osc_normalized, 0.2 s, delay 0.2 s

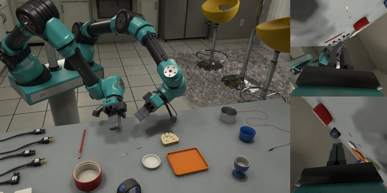R 718 -106 876, 72 -56 -41, -2 57 -82, 1. L 753 -11 896, -22 -83 -52, 57 -54 61, 12. Camera 1306 -515 1451, -61 59 -53, 69 72 1

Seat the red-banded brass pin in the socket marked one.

[-0.027, -0.008, 0.037, -0.183, -0.066, 0.152, 1.00, -0.018, -0.059, -0.009, 0.165, 0.299, 0.149, 0.74]
